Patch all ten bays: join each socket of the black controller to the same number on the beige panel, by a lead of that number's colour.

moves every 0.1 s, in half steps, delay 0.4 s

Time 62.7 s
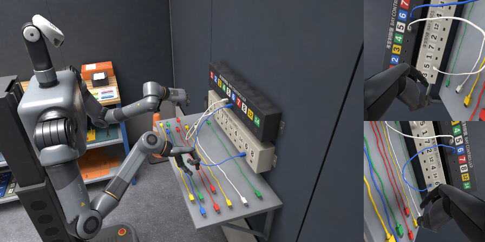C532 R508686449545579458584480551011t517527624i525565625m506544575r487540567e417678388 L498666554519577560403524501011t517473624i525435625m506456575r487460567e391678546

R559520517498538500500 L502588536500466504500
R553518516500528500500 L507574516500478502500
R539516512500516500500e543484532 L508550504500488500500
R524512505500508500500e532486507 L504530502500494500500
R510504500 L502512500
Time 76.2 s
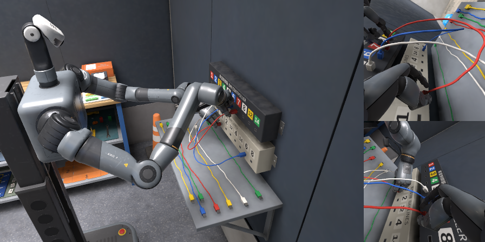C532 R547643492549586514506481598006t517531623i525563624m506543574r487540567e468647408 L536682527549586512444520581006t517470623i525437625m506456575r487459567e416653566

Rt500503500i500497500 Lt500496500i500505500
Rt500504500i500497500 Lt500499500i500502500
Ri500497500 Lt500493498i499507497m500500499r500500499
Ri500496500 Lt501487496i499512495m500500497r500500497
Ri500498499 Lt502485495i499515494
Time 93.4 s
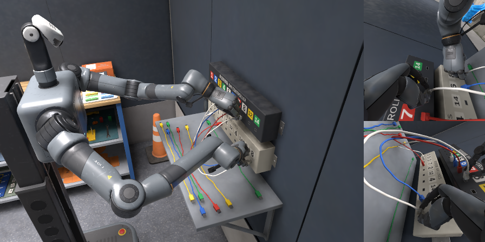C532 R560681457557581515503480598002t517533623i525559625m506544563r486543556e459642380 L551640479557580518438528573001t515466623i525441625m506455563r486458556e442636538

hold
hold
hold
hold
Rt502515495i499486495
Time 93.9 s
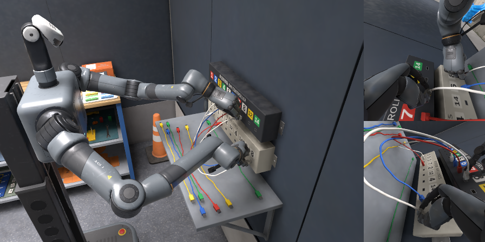C532 R560681457557581515503480598002t517533623i525559624m506544563r486543556e459642380 L551640479557581518438528573001t515466623i525441625m506455563r486458556e442636538

hold
hold
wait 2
R510502502t504520493i499481492 L510504506t505480493i498520491
R516504503t504521492i498480491 L514506509t505479493i498521491
R518504505 L516506509
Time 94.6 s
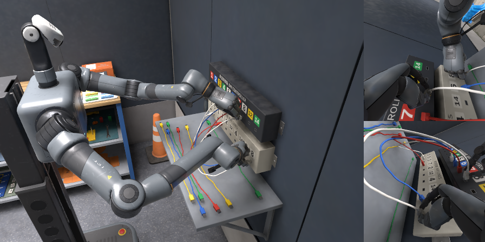C532 R560681456557581515503480598002t516533623i525559625m506545563r486543556e459642379 L551640479557581518438528573001t515466623i525441625m506455563r486458556e442636538

R520508505 L520508509t505479492
R522508505 L524510509
R522506503 L522512511
R520506503
R520506505 L519512513
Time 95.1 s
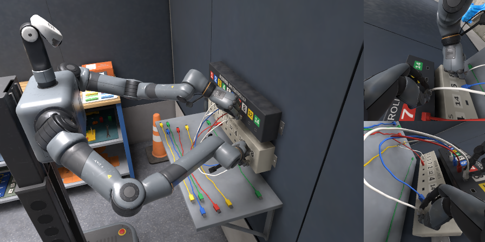C532 R561681456557581515503480598002t516534623i525559624m506545563r486543556e460642381 L551639479557580518438528573001t515466623i525442624m506455563r486458556e442636538

hold
L518512511
hold
hold
hold
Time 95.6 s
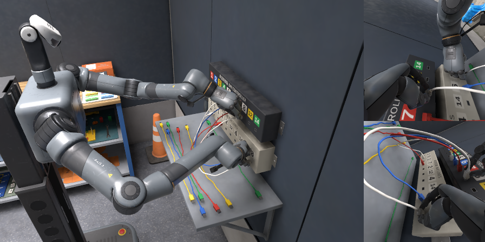C532 R562681457556581515503480598002t516533623i525558624m506544563r486543556e461642382 L553639479557580517438528573001t514466623i524442624m506455563r486458556e443635537

hold
R520506501500502498500
hold
R518506503t503517495i499486495 L518512511t504483495i499515494
R512506503t501506499i500495499 L514510509t502494498i500505498
R506504500t500499500i500501500 L508510506t500501500i500499500
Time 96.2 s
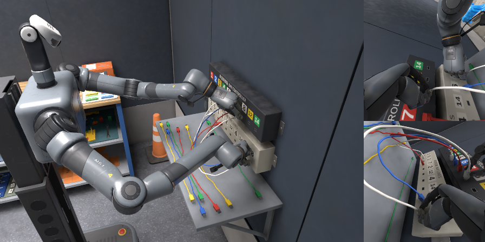C532 R562681457556581515503480598002t516533623i524558624m506545563r486543556e461642382 L553639479557580517438528573001t514466623i524442624m506455563r486458556e443635537

R502502500t500499500 L502508504t500501500i500499500
R494502498500500502500t500498500i500501500 L494504502500502502500t500501500i500499500
R482502497500500508500t500498500i500502500 L486504497502510510500t500502500i500498500
R474504495497500514500t501496500i501505500m500500502r500499502 L482504493501516518500t501505500i501495500m500500502r500501502
R478504495497500514500t501495500m500500506r500499505 L486502493501516516500t502505500i501494500m500501506r500501505
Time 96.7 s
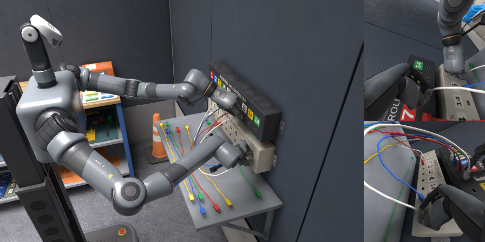C532 R562681457557581515503480598004t516532624i525559625m506544563r486543556e460643381 L553640480557580518438528573003t514468623i525441624m506455563r486458556e442635538

R488504497497502512500t501497500i500504500r500499505 L492504496501512512500i500496500m500502507r500501505
Rm500500506r500499505 Lm500501507r500501506
R498502502500500502500m500500505r500499505 L498502500500502502500m500500506r500501505
R498500504i500501500m500499505r500499504 L498500502t501500500r500501504
R498498502r500499503
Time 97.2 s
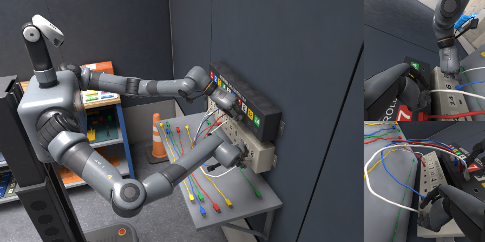C532 R558682456551585514505481598011t516527624i525564624m506544566r487542558e459642379 L550641479550585514442521579010t515472623i525435625m506456566r487458558e443633539

Lr500500501
Lr500500501
hold
hold
hold
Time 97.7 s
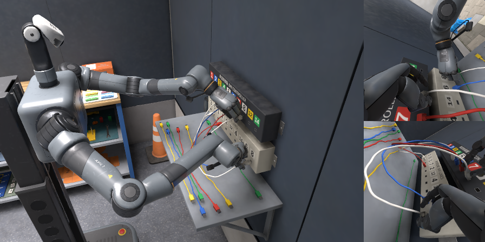C532 R557683456548587513506482598013t517526624i525566624m506543574r487540566e460641379 L549642479548587513444519581012t517474623i525434625m506456574r487460566e443632539

hold
Rt500505500i500497500 Lt500496500i500504500
hold
Rt500505500i500497500 Li500504500
Rt500504500i500497500 Lt500497500i500504500
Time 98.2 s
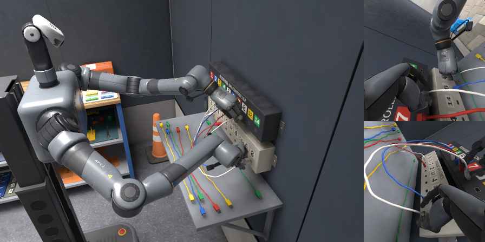C532 R557683456548587513506482598013t517526624i525566624m506543575r487540566e460641379 L549642479548587513444519581012t517474623i525434625m506456574r487460567e443632539

Rt500504500i500497500 Lt500497500i500504500
Rt500504500i500497500 Li500504500
Rt500504500i500496500 Lt500497500i500505500
Rt500505500 Lt500497500i500505500
Rt500503500i500496500 Lt500497500i500505500
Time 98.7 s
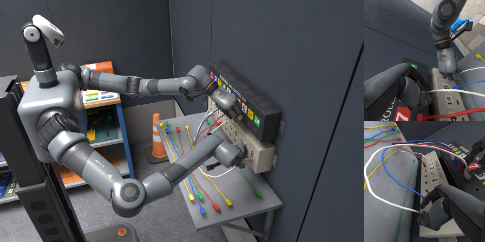C532 R557683456548587513506482598006t517531624i525563624m506543575r487540566e460641379 L549642479548587513444519581006t517470623i525438625m506456574r487460567e443632539

Rt500499500i500496501 Lt500496500i500505500
Ri500496501 Lt500499500i500502499
Ri499494500 Lt500493498i499508497m500500499r500500498
R502500500t501505499i500496498 Lt501487496i499513495m500500497r500500497
Rt501510497i499493496m500500498r500500498 Lt502486496i499513495
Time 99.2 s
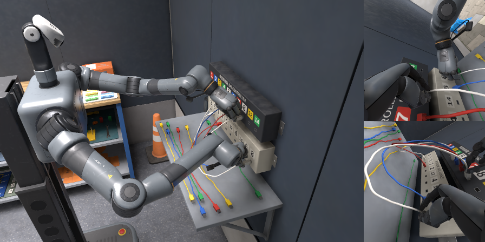C532 R557683456548587513506482598000t517537624i524558625m506543575r487540566e460641379 L549642479548587513444519581000t517466623i524445625m506456574r487460567e443632539

Rt501510498m500500497r500500497 Lm500500497r500500497
Rm500500497 Lt502487496i499512495m500500497r500500497
Rm500500497r500500497 Lt502487496m500500497r500500497
Ri499492498m500500497r500500497 Li499513495m500500497r500500497
Rt501509497i499490497m500500497
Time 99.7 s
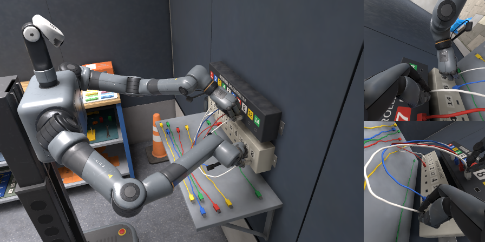C532 R557683456548587513506482598000t517536624i524554625m506543574r487540566e460641379 L549642479548587513444519581000t516464623i524449625m506456572r487460564e443632539

Rt501510497i499489496m500500497r500500497 Lt502487496i499513494m500500497r500499497
R504500502t501512496i499488495m500500497 L504500502t502489497i499511496m500500497
R506498502t502513496i499487495m500500497r500501497 L506498502t502493498i500507497m500499498r500498499
R512498505t502515495i499486494m500500497 L512498505m500500501r500499501
R522500507m500501498 L522502507t502491498i499507497m500500502r500500502
R528502507m500501498r500501499 L526506509i500504499m500500503r500501502
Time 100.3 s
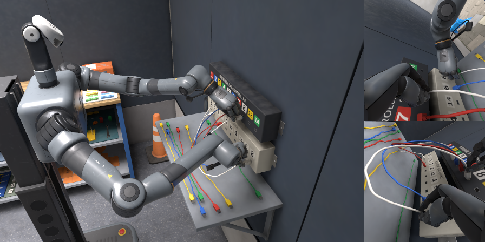C532 R557683456548587513506482598000t516537624i524554625m506543568r487540560e460641379 L549642479548587513444519581000t516464623i524449625m506456567r487460559e443632539

R534502510m500501499 L530506511t501491498i500504498m500500501r500500501
R539506512 L535510516t501488497i499505498
R539508512 L539512518t502488497m500500499r500499499
R538506508500500498500 L537514522t503487497i499507497m500500498
R540508508 L531520515t503493499i500501500m500500499
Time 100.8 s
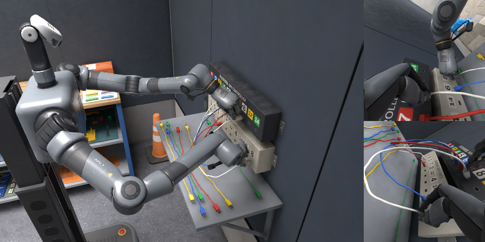C532 R558682456548587513506482598000t516536624i524553625m506544564r487541557e461641382 L551640478548587512444519581000t516463624i523456623m506456567r487459559e444630537

R538510506 L520518505t503496499i500499500m500500502r500501502
R538512504 L518516503t503499500i500496501m500500505r500501504
Lm500500506r500501505
R540512506 Lt502497500i500498501m500500505r500501505
R540512506
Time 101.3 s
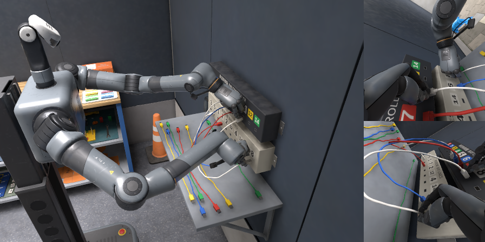C532 R559682457547588513506483598000t517533625i524550624m506545564r487542557e463641385 L554640481549586513444520581000t514460624i523453624m506456566r487458559e446628535

R516514503500500502500 Li500498501m500500502r500500503
L520514505t502495499i500501500
R518514507 L518514507i500503499
R518512507 L518514507i500503499m500500499r500498501
R518512505 Lt502499499i500500499m500500499r500499502
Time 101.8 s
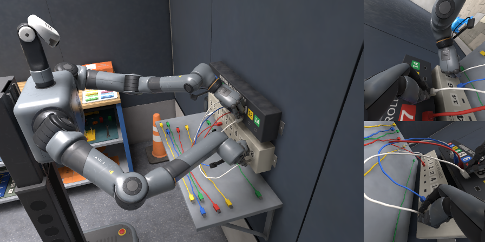C532 R559682458547587513506483598000t517533625i524550624m506545564r487542557e463641385 L554640481549586513445520581000t515461624i524451625m506456573r487460564e445628535

Lm500500501r500499502
L518514507t502497499i500501500m500500501
Lt503488496i499512495m500500498r500498499
Lt502491498i499508497r500499498
Lm500500497
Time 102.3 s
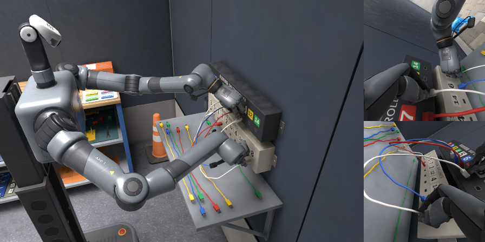C532 R559682457546588512506483598000t516534624i524551624m506545564r487542557e463641384 L554640480550586512445521581000t515460624i524451625m506456573r487461564e445629536

Lt503492498m500500497r500499499
R518512505
R518512507 L515514513t503497498i500501499m500500499r500499501
L515510513t503506499i501490501m500500503r500500502
R516512507 L516506511t503513500i502482501m500500505
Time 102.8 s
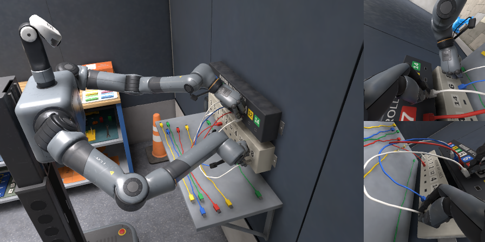C532 R559682457546588513506483598000t516534624i524551624m506545564r487542557e463641384 L555640480550586512445521581000t514460624i524452624m506456571r487460562e445628535

R514510505 L514504509t502512500i502481500r500500502
R512510505 L512504509t500510500i501485499r500500503
R510510504 L510504508500498500500i501495500r500500504
R508510502 L506506508502498492500t500502500r500500504
R506510502 L504508506505500484500i500501501r500499504
L502512504505500482500t500499500r500498504
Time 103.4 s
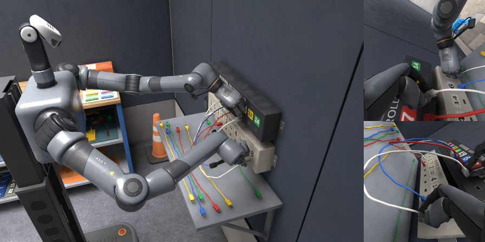C532 R559682457546588513506483598000t516534624i524551624m506545564r487542557e463641384 L554640480549586513445520581007t517470623i525438625m506456574r487460562e445628536

R504508504 L498516502505500480500i500501500
R504508502 L498518500505502482500r500500499
L500516500505502488500
L500510500502500494500
hold
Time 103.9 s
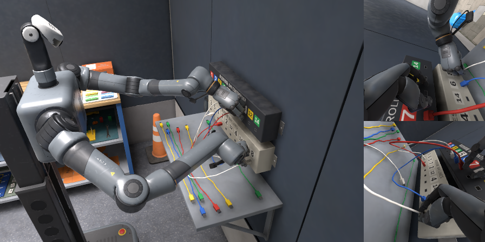C532 R559683457546588512506483598000t516535624i524551624m506545564r487542557e462641383 L554641481558580516447523581014t517475623i525433625m506456575r487460568e443633539

L504502500
hold
R504502502
hold
hold
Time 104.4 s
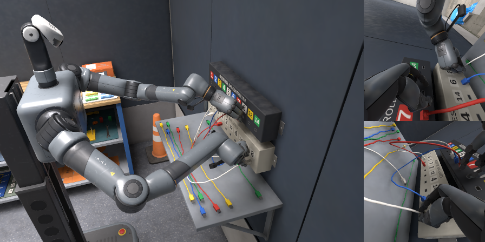C532 R559683457546588513506483598000t515535624i524551624m506545564r487542557e462641383 L554643481566573518450526582013t517474623i525433625m506456575r487460567e441638541

hold
R502502500
hold
R502502502
hold
R500500500
hold
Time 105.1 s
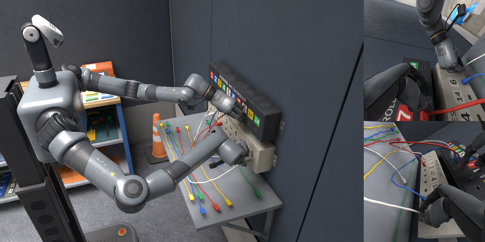C532 R559682457546588513506483598000t515536624i524552624m506545564r487542557e462641382 L554643481566573517450526582013t517474623i525433625m506456575r487460567e441638541

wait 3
Rt503514495i499490495r500501500 L472496493502500492500i500501500
Rt502506497i500498498m500499504r500500503 L441492483505500484500t500496500i499505499m500500499r500500499
Rt502496499i501508500m500498508r500498507 L409492476505496472500t500499500i500502500m500500501
R498500502t501491500i501512501m500500507r500499506 L391492479504490466500t500498500i500503500m500500501
R486498499t501491501i501512501m500500506r500500506 L391502515495482476500t500501500i500499500
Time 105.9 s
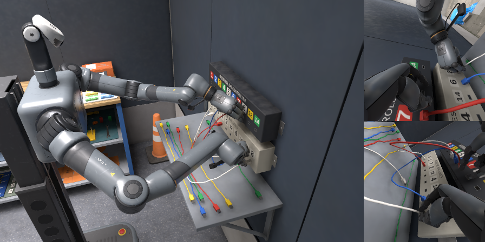C532 R559682457546588513506483598000t515536624i524552624m506545564r487542557e461641382 L554643481566573517450526582013t517474623i525433625m506456575r487460567e441638541

R472496495i501507501m500501505r500500504 L407512560486476489500i500499500
R456486492t500498500i500502500r500499503 L426522591480472501500r500500501
R444476491 L441526603476470509500
R438470493500500502500i500499500 L447526608473468511500
R438470499500498502500 L449526610473468511500
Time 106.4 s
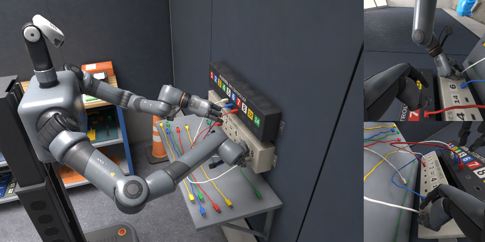C532 R558682457546588513506483598008t517529624i525564625m506544572r487541564e461641381 L531641478579557524450536579009t517472623i525437625m506456575r487460566e427656546

R440470507500498504500 L449526612475470511500
R449470520500498504500 L449528614475470511500
R474482539500498504500 L449528614473468511500
R501496556500498504500 L451528612473468511500
R525510561500498504500 L453528612473468511500
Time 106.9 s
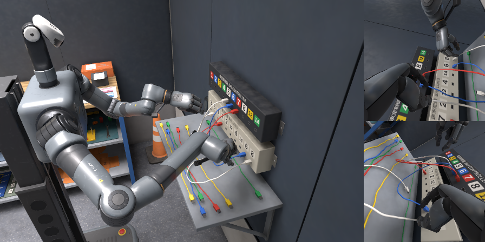C532 R543676455546588513506483598011t517528624i525565625m506544575r487540567e453639370 L514647505568567529430547554010t517473623i525435625m506456575r487460567e405670554

R535516560500498502500 L453528612473468511500
R535522556500498502500 L451532610475468511500
R530528553500498502500 L453540606476470509500
R522536551502498502500 L464562594476470509500
R514544549502498502500 L476580579478472509500
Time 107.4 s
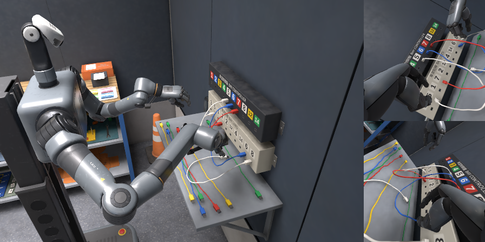C532 R539673466543590513505483598011t517528623i525565625m506544575r487540567e456640374 L500655535553580528415549520010t517473623i525435625m506456575r487460567e385675557

R508552542500498502500 L492584550484478507500
R502556540500500502500 L503574522490484504500
R494558536500500502500 L508552506494490502500
R493556532500498502500 L506530502496496502500
R493550528500498502500 L502514500
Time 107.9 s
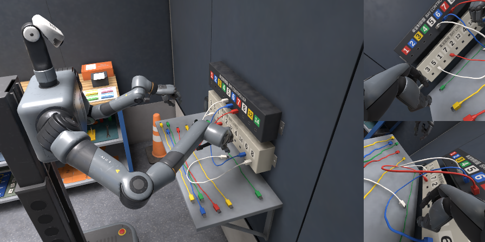C532 R546682481540591514503483599011t517528623i525565625m506544575r487540567e464644389 L489669561539590520411542484010t517473623i525435625m506456575r487460567e370678554

R495538524
R495524516
R498514508
R498506502
hold
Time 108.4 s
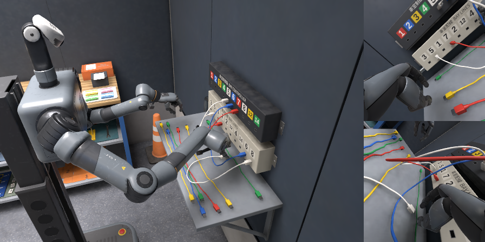C532 R545697490537592515502483599011t517528623i525565625m506544575r487540567e464649399 L490682565535592517411539475010t517473623i525435625m506456575r487460567e368680549

R500500500
hold
R500500502
R500504510502508500500
R497510518502516500500
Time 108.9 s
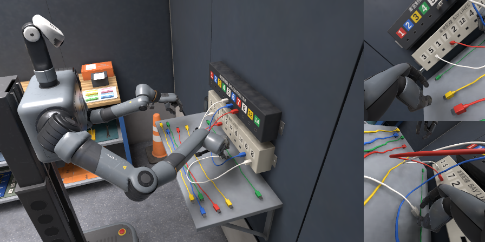C532 R544701492537592515502483599011t517528623i525565625m506544575r487540567e464651401 L490682565535592517411539475010t517473623i525435625m506456575r487460567e368680549

R495516518500516500500
R497520512500512498500
R500520506
R500516502
R500510500
R500508498
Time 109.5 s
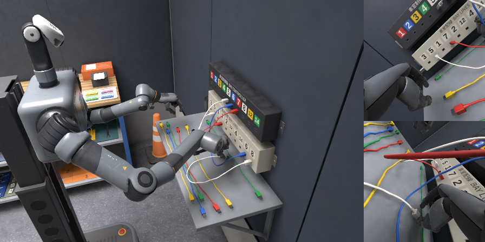C532 R544703495538592512510483598011t517528623i525565625m506544575r487540567e463653403 L490682565535592517411539475010t517473623i525435625m506456575r487460567e368680549

hold
hold
hold
R498500500t500505500i499494500
hold
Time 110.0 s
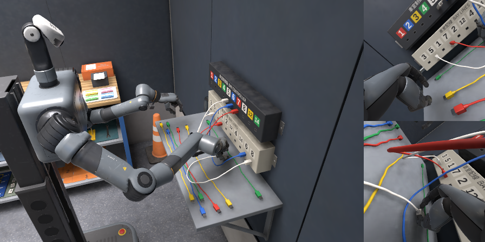C532 R544707496539591511513482598011t517528623i525565625m506544575r487540567e462655405 L490682565535592517411539475010t517473623i525435625m506456575r487460567e368680549

Ri499494500
Rt500504500i499493500
Rt501505499i500494498m500500499r500500499
Rt501510497i499489495m500500497r500500497
Rt502516495i499486493
R498496498m500500497r500500497
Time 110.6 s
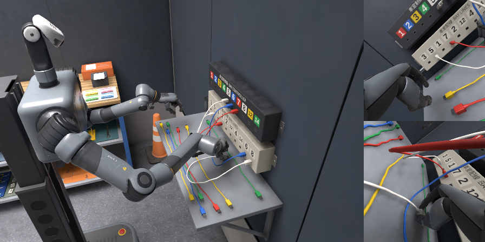C532 R544707496539591511513482598005t517531624i525560626m506544575r487540567e462655404 L490682565535592517411539475010t517473623i525435625m506456575r487460567e368680549

R498480490500496502500t504516495i499485494m500500497r500500497
R499460478500492504500m500500497r500500497
R498442462500484506500m500500497r500500497
R496430450500480506500
R497416438502482502500m500500497r500501497
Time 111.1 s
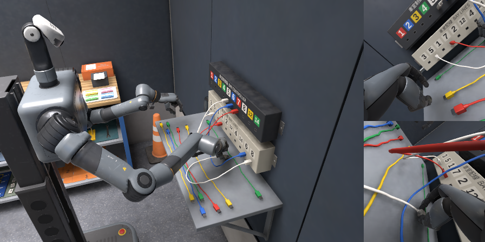C532 R543706496539591511512483598002t515532623i524558624m506544572r487540563e461655404 L490682565535592517411539475010t517473623i525435625m506456575r487460567e368680549

R495410432504486498500e497458434
R497404436504494492500m500500497r500501498e489460433
R500398448507502486500e485466439
R502394460509506484500m500500497r500501499
R503390472509506484500
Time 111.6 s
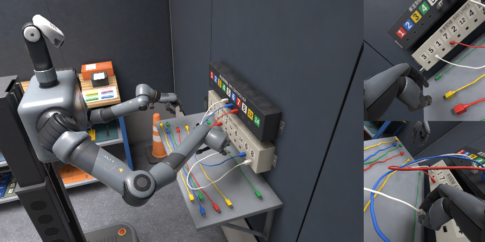C532 R543688483535592517499482598002t515533623i524558625m506544567r487541559e464647393 L490682565535592517411539475010t517473623i525435625m506456575r487460567e368680549

R509388488507506484500
R514394505507506484500
R515416523507504488500
R516442535504502494500
R512466533
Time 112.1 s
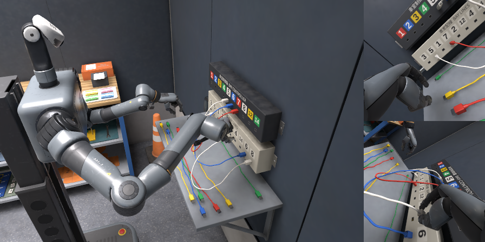C532 R544659472547585522499475597002t515533623i524558625m506544563r487542557e460637378 L490682564535592517411539475010t517473623i525435625m506456575r487460567e368680549

R509482522
R503492512
R500498502500500498500
hold
hold
